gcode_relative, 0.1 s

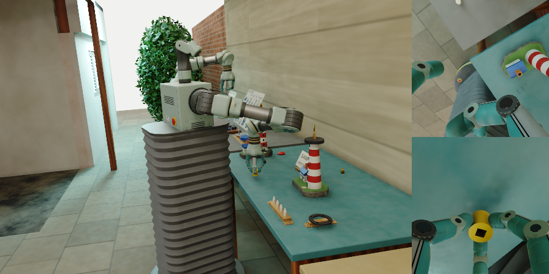R 320 -143 43, 0 0 -100, -99 11 0, 22, tips 0 -18 146, 17 10 146, -17 10 146. L 474 402 386, -1 0 -100, 96 -28 -1, 76, tips 0 -26 104, 49 -28 147, -49 -28 146. Base. Camera -572 -1572 643, 39 89 -23, 91 -41 -7

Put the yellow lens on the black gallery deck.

T1 G91 G1 X3.5 Y-8.7 Z22.7 A0.0 B0.0 C-0.8 S7.9
T2 G91 G1 X0.0 Y0.0 Z0.0 A0.0 B0.0 C0.0 S76.6
T2 M100 (thumb) 0.0 -0.5 1.0
